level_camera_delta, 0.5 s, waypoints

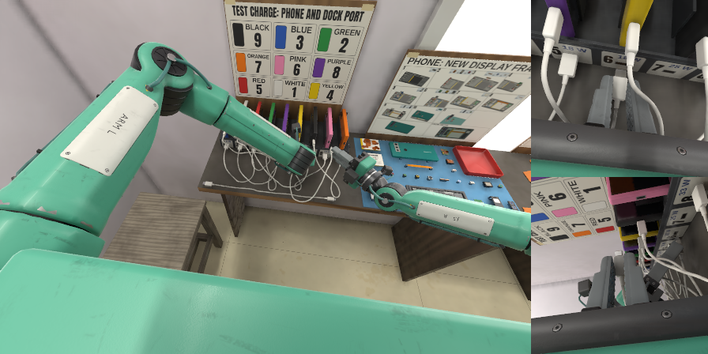R 226 513 474, -59 0 81, 0 100 0, 11. L 114 597 535, 10 71 69, 99 0 -15, 15. Base. Camera 629, 0 81 59, 100 0 0

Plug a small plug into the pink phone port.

R500500500500500500489 L501500512500500500485 B500500500
